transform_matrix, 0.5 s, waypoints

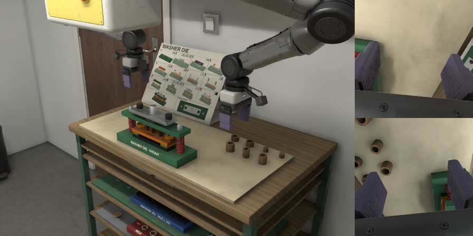R 253 -283 180, 0 0 -100, -100 0 0, 80. L 310 239 182, 0 0 -100, 100 0 0, 80. Base. Camera -620 -875 635, 66 64 -39, 69 -73 -1
right matrix: -0.003 -1.000 0.002 0.253 -1.000 0.003 0.000 -0.283 0.000 -0.002 -1.000 0.180; gripper: 0.080
left matrix: 0.004 1.000 -0.003 0.310 1.000 -0.004 -0.002 0.239 -0.002 -0.003 -1.000 0.182; gripper: 0.080
base: 0.000 0.000 0.000

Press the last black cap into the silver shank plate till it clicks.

right matrix: -0.004 -1.000 0.002 0.252 -1.000 0.004 -0.001 -0.284 0.001 -0.002 -1.000 0.179
left matrix: 0.006 1.000 0.001 0.317 1.000 -0.006 0.003 0.246 0.003 0.001 -1.000 0.182
